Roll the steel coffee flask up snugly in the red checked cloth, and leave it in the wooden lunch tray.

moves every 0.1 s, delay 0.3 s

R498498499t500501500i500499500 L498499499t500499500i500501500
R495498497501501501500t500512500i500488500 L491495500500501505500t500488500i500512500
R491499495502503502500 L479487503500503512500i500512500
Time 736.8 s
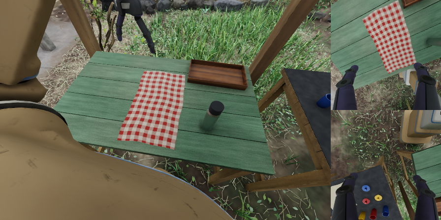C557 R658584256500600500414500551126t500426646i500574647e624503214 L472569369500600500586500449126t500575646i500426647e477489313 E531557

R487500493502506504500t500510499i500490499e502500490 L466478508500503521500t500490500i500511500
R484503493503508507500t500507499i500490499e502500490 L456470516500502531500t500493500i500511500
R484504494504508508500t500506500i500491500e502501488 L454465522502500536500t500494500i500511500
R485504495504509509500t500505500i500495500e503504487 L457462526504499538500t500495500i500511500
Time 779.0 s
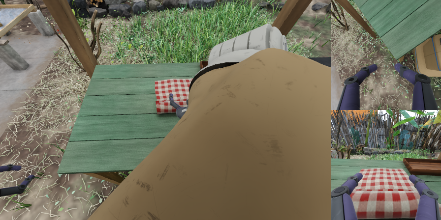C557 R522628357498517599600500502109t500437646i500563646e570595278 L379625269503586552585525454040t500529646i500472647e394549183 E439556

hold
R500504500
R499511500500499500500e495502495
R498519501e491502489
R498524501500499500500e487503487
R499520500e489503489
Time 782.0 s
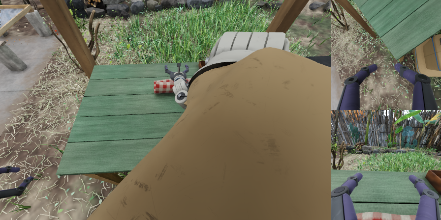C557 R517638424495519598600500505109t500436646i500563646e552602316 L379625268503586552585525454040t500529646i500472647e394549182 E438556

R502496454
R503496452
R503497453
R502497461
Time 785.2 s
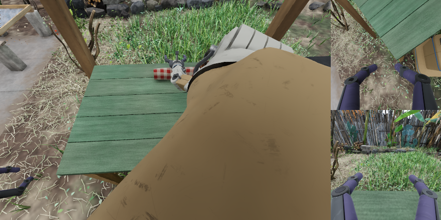C557 R516641451496521598600500504109t500437646i500563647e533594339 L379625268503586552585525454040t500529646i500472647e394549182 E438556

R500493498
hold
hold
hold
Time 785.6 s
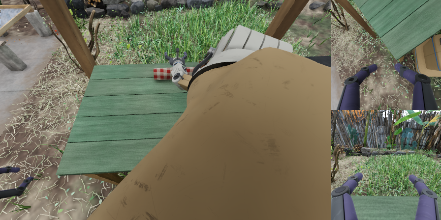C557 R516635451496518598600500504109t500437646i500563647e537595337 L379625268503586552585525454040t500529646i500472647e394549181 E438556

hold
R500497498
R500496497
hold
hold
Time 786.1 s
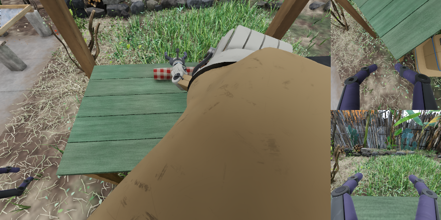C557 R516635451496517598600500504109t500437646i500563647e537595337 L379625268503586552585525454040t500529646i500472647e394549181 E438556

hold
R499492495500499499500t500511500i500489500
R496487490498496497500
R489485486495490493500t500507500i500495500
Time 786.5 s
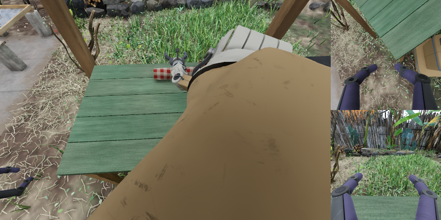C557 R516635451496517598600500504109t500437646i500563647e538595336 L379625268503586552585525454040t500529646i500472647e394549181 E438556

R480486483493484488500t500504501i500491501e539488502
R474487482491480485500t500497500i500497500
R470490482490478483500t500499499i500498499
R469490483489478482500t500500499i500501499
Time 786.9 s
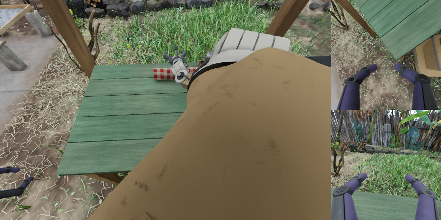C557 R512630446488523597599493514090t500447646i500554647e547595334 L379625268503586552585525454040t500529646i500472647e394549181 E438556

R469490483489478482500t500513500i500482499
R469490483489477483500t500502500i500501500
R469491482488476483500e497468530
R469493481488477482500e486470531
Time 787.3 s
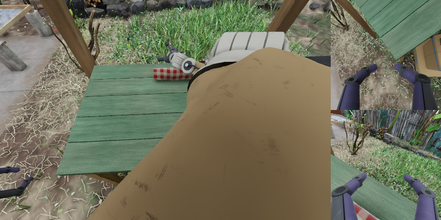C557 R498627439467543584585473546086t500447646i500550647e561586339 L379625268503586552585525454040t500529646i500472647e394549181 E438556

R467495480489478482500e473476530
R465497479488478483500e461483527
R464499478488478483500
R464499478489479483500
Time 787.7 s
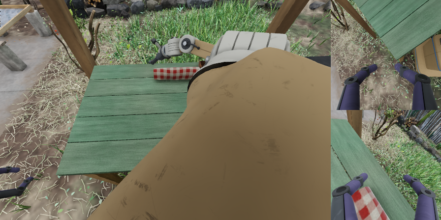C557 R483625430457565562554464576085t500449646i500550647e560574350 L379625267503586552585525454040t500529646i500472647e394549181 E438556

R465498479489480484500
R471498482491483487500
R480497486494488491500
R491497492497494496500
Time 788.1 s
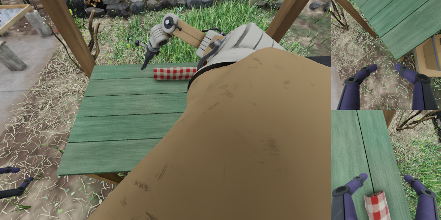C557 R468626421460584537518468593086t500449646i500551647e541568359 L379625267503586552585525454040t500529646i500472647e394549181 E438556

hold
R501498497
hold
R500498498
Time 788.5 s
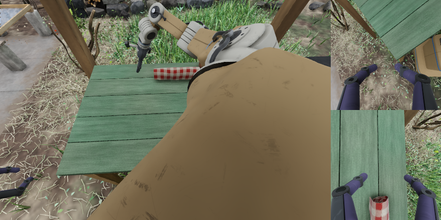C557 R461627416465591524500474597086t500449646i500551647e525563362 L379625267503586552585525454040t500529646i500472647e395549181 E438556

hold
B494497501
B485491502
R504497498500500500500 B474485503
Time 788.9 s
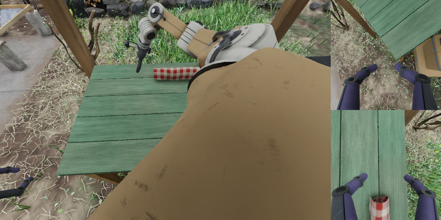C557 R461627416465591524500474597086t500449646i500551647e524563362 L379625267503586552585525454040t500529646i500472647e394549181 E438556

B465480504
B457475504
B451471505
B448470506
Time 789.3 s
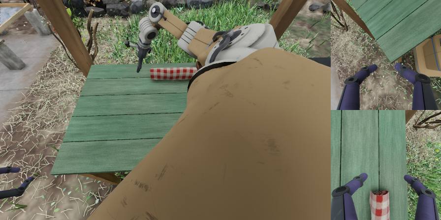C557 R462627416466591524500475597086t500449646i500551647e524563362 L380626267503585552585525454040t500529646i500472647e393548181 E438556

B447470506
B448470505
B451471505
B457475504
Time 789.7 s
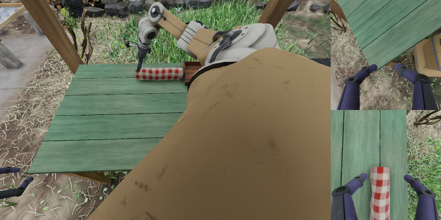C557 R461627416466591524500475597086t500449646i500551647e521563362 L379625267503586552585525454040t500529646i500472647e391549181 E438556

B464480504
B473485503
B483490502
hold
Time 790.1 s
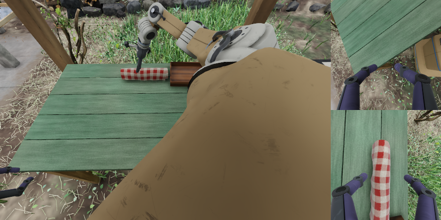C557 R460627416465591524500475597086t500449646i500551647e521563362 L378625267503586552585525454040t500529646i500472647e391549181 E438556

hold
hold
hold
hold
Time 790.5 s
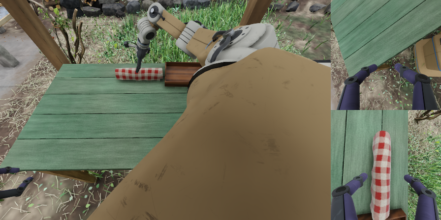C557 R459627416466591524500475597086t500449646i500551647e522563362 L378625267503586552585525454040t500529646i500472647e393549181 E438556

hold
hold
hold
hold
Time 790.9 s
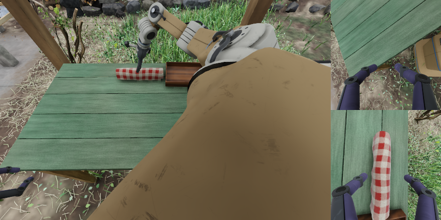C557 R461627416466591524500475597086t500449646i500551647e524563362 L379625267503586552585525454040t500529646i500472647e394549181 E438556

hold
R502507500i500499500
R503518501501499500500t500506500i500490500
R503525501t500503500i500497500
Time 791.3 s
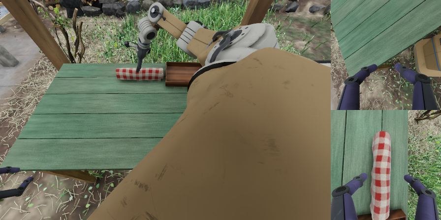C557 R461627416466591524500475597086t500449646i500551647e524563362 L379625267503586552585525454040t500529646i500472647e394549181 E438556

R502528500t500509500i500487500
R501529499t500499500i500502500
R501526499
R501519498
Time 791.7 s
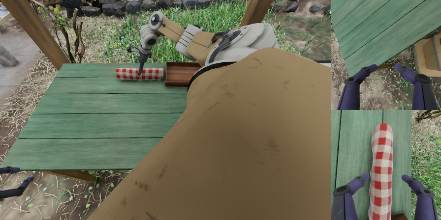C557 R461636417466591524499474597076t500452646i500546647e523565361 L379625267503586552585525454040t500529646i500472647e394549181 E438556

R501512498
R501505498
hold
hold
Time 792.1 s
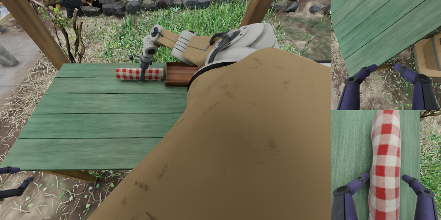C557 R461647417466591524499474597078t500452646i500547647e520568359 L379625267503586552585525454040t500529646i500472647e394549181 E438556

R501497497t500506500i500495500
Rt500512500i500488500
Rt500511500
Rt500511500i500488500
Rt500501500i500498500
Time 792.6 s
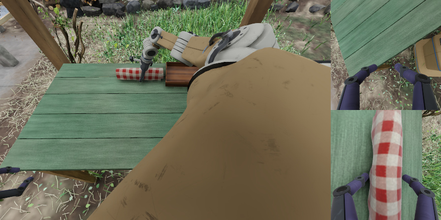C557 R461648418466591524499474597079t500452646i500547647e519569359 L379625267503586552585525454040t500529646i500472647e394549181 E438556

Rt500513498i500480496
Rt500525493i500463488
Rt500534488i500452479
Rt500534488
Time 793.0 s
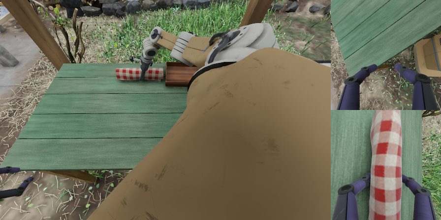C557 R461648417466591524499474597057t500463646i500537647e519569359 L379625267503586552585525454040t500529646i500472647e394549181 E438556

hold
hold
hold
hold
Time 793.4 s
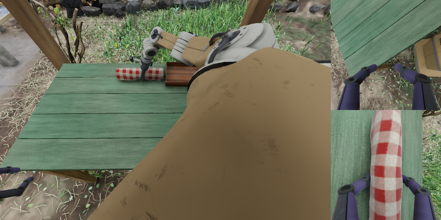C557 R461648417466591524499474597054t500465646i500536647e519569358 L379625267503586552585525454040t500529646i500472647e394549181 E438556

hold
R501496497
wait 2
R501492498
R502485498
R505476498
R511468497
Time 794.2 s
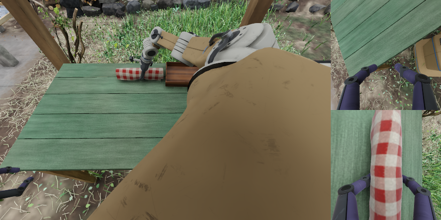C557 R461648417466591524500474597054t500465646i500536647e519569358 L379625267503586552585525454040t500529646i500472647e394549181 E438556

R521465499
R531468500
R540477501
R547486501
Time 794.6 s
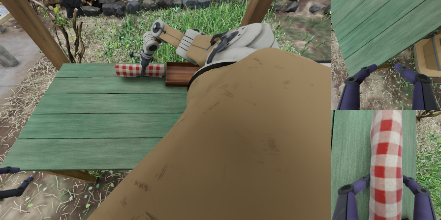C557 R464639417466591525500474596054t500465646i500536647e525567360 L379625267503586552585525454040t500529646i500472647e394549181 E438556

R550494501
R552497502
R553498502
R553498502
